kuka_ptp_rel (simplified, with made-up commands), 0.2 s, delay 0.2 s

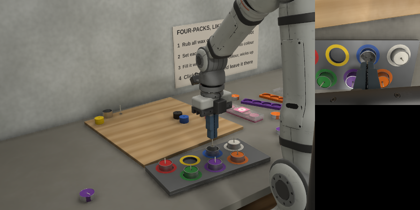R joints 9 3 128 0 49 -9, 415 -59 82, 0 0 -100, -1 -100 0, 2. Torso joints 351. Base. Camera -315 558 529, 81 -48 -35, -53 -84 -6

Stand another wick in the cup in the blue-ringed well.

PTP_REL {A1 0.00, A2 0.69, A3 0.52, A4 0.00, A5 -1.21, A6 0.00}
GRIP(4.1)
